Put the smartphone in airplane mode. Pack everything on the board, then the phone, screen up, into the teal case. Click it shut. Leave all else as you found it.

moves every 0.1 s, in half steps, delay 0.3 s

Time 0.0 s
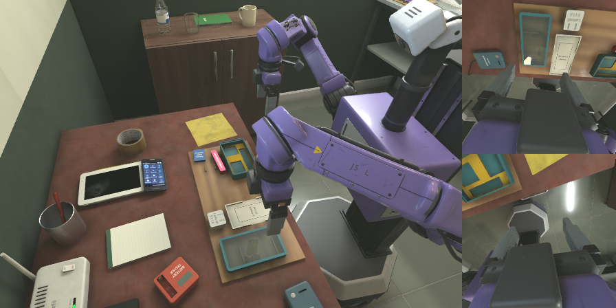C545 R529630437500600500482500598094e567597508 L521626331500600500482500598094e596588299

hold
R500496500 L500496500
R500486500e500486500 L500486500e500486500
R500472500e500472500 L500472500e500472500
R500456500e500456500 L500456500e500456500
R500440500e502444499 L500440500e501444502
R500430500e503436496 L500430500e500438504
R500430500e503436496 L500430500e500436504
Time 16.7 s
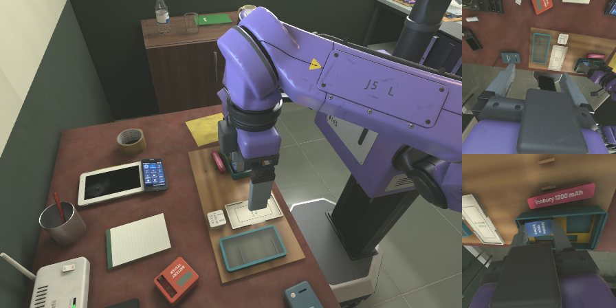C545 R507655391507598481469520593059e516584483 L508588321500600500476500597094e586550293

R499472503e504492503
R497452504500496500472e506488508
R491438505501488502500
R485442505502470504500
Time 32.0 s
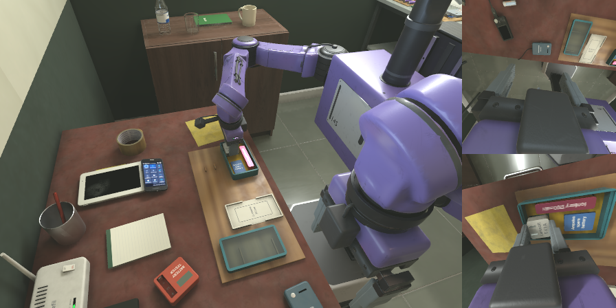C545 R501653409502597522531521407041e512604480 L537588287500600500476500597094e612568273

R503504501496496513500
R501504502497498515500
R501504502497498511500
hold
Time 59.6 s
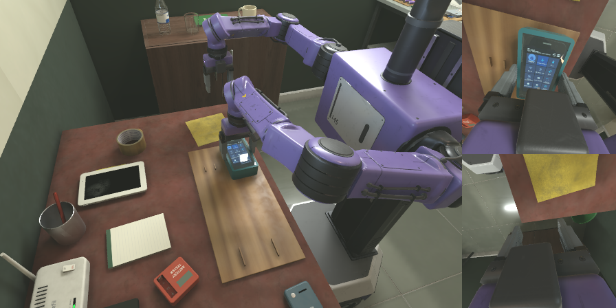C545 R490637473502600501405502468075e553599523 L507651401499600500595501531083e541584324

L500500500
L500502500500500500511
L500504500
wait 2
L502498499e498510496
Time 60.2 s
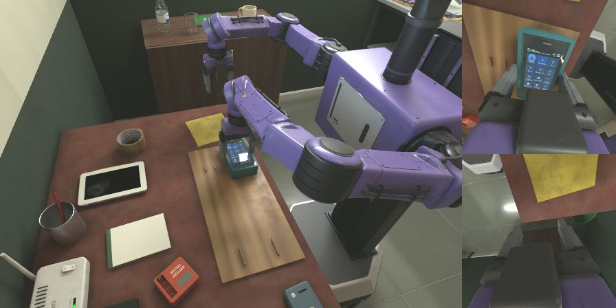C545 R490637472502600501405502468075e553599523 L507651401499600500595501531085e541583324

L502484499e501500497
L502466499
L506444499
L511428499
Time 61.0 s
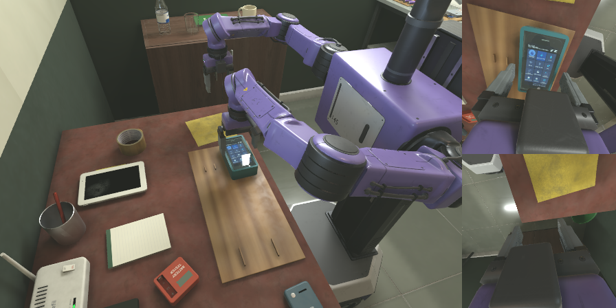C545 R490637472502600501405502468075e553599523 L507644401499600500595501531094e542580324

L516422501
L512444501e512476501
L506468499e505488502
hold
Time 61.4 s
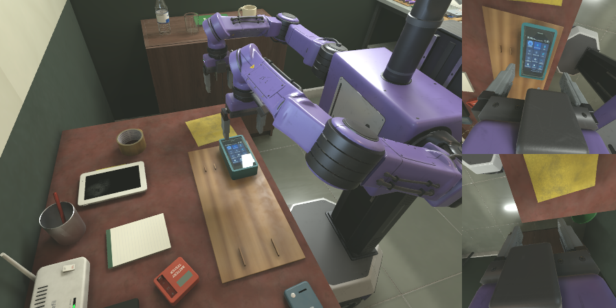C545 R490637472502600501405502468075e553599523 L510628401499600500595501531094e545572323

L502494499
hold
hold
hold
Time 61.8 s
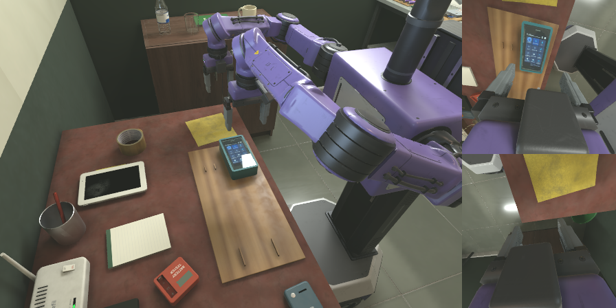C545 R490637472502600501405502468075e553599523 L512621401499600500595501531094e547568324

hold
hold
hold
hold
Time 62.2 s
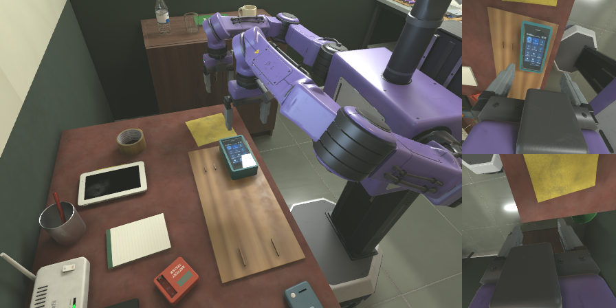C545 R490637472502600501405502468075e553599523 L512621401499600500595501531094e547568324

hold
hold
hold
hold
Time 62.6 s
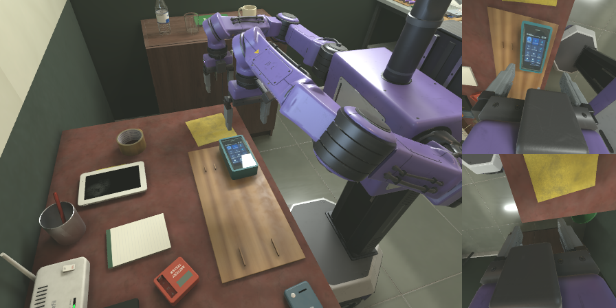C545 R490637472502600501405502468075e553599523 L512621401499600500595501531094e547568324

done
